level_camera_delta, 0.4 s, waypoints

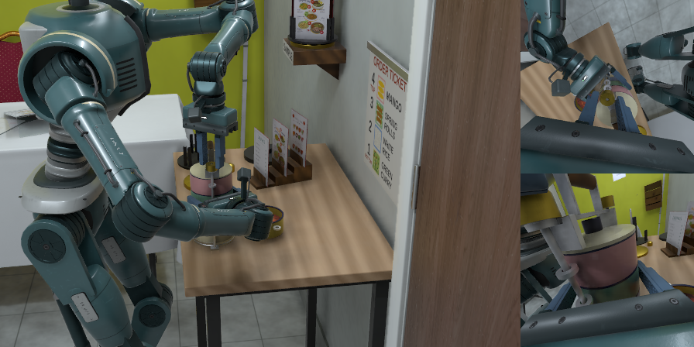R -115 704 1459, -50 11 86, 86 0 50, 95. L -109 591 1402, 0 100 0, -87 0 50, 31. Base. Camera 812, 0 41 91, 100 1 0

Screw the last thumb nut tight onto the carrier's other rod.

R500500500499500500495 L500500500500500500489 B500500500
